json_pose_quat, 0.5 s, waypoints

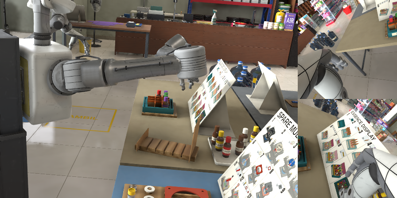R 667 -189 215, 1 0 -100, 100 5 1, 17, tips 15 27 134, 17 75 136, 7 47 80, -11 43 71. L 453 500 247, 0 0 -100, -100 0 0, 104, tips 9 10 133, 25 -112 135, 7 -113 135, -11 -113 131. Base. Camera -430 -1271 655, 60 74 -32, 79 -61 7
{"right": {"position": [0.667, -0.189, 0.215], "rotation": [0.003, 0.689, 0.725, 0.002], "gripper": 0.017, "thumb": [0.015, 0.027, 0.134], "index": [0.017, 0.075, 0.136], "middle": [0.007, 0.047, 0.080], "ring": [-0.011, 0.043, 0.071]}, "left": {"position": [0.453, 0.500, 0.247], "rotation": [0.002, 0.707, -0.707, 0.000], "gripper": 0.104, "thumb": [0.009, 0.010, 0.133], "index": [0.025, -0.112, 0.135], "middle": [0.007, -0.113, 0.135], "ring": [-0.011, -0.113, 0.131]}, "base": [0.000, 0.000, 0.000]}

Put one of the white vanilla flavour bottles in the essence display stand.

{"right": {"position": [0.713, -0.386, 0.214], "rotation": [0.002, 0.697, 0.717, -0.001], "thumb": [0.014, 0.026, 0.134], "index": [0.016, 0.074, 0.135], "middle": [0.006, 0.047, 0.080]}, "left": {"position": [0.453, 0.499, 0.247], "rotation": [0.001, 0.707, -0.707, 0.000]}}
